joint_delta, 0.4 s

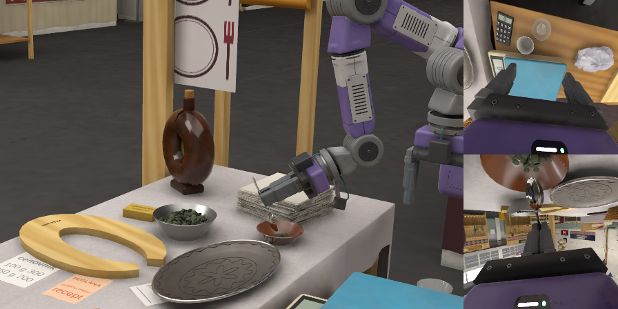R joints 28 46 -15 134 13 -76 -11, 383 -469 102, 59 -66 -46, 69 71 -12, 6. L joints -37 56 -9 80 -12 56 39, 474 -90 198, 0 0 -100, 0 100 0, 94. Torso joints 241. Camera 1705 243 616, -82 -50 -27, -53 85 4

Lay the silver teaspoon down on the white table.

R590454598519496505430494 L500499500501500501500500
